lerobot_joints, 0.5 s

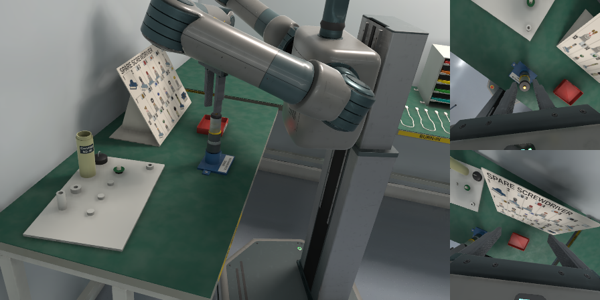R joints 117 60 -90 110 -69 107 -127, 507 -362 326, 0 0 -100, 0 -100 0, 128. L joints 111 4 -91 123 -72 79 -34, 353 -76 211, 0 0 -100, 49 -87 0, 43. Torso joints 613. Camera 440 1066 701, -10 -87 -49, -99 7 8
{"right_j1.pos": 116.6, "right_j2.pos": 60.1, "right_j3.pos": -89.6, "right_j4.pos": 109.6, "right_j5.pos": -69.1, "right_j6.pos": 107.2, "right_j7.pos": -127.2, "right_grip.pos": 100, "left_j1.pos": 111.3, "left_j2.pos": 4.3, "left_j3.pos": -91.0, "left_j4.pos": 122.9, "left_j5.pos": -72.0, "left_j6.pos": 79.0, "left_j7.pos": -33.8, "left_grip.pos": 34, "t1.pos": 612.9}

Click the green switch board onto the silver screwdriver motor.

{"right_j1.pos": 116.7, "right_j2.pos": 60.1, "right_j3.pos": -89.6, "right_j4.pos": 109.5, "right_j5.pos": -69.0, "right_j6.pos": 107.3, "right_j7.pos": -127.2, "right_grip.pos": 100, "left_j1.pos": 106.6, "left_j2.pos": 12.3, "left_j3.pos": -95.3, "left_j4.pos": 111.6, "left_j5.pos": -75.9, "left_j6.pos": 82.2, "left_j7.pos": -53.4, "left_grip.pos": 19, "t1.pos": 611.9}
